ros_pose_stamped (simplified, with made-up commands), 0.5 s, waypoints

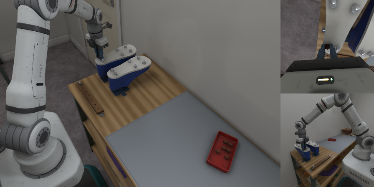R 488 364 154, 0 -1 -100, 29 -96 1, 16. Base. Camera 148 -484 810, 40 55 -73, 82 -57 2
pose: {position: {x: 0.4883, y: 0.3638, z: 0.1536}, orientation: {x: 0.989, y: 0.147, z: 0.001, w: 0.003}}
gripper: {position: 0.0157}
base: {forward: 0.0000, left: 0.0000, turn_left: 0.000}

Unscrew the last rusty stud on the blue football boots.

pose: {position: {x: 0.4883, y: 0.3641, z: 0.1545}, orientation: {x: 0.995, y: 0.096, z: 0.001, w: 0.003}}
gripper: {position: 0.0307}
base: {forward: 0.0001, left: 0.0000, turn_left: 0.000}
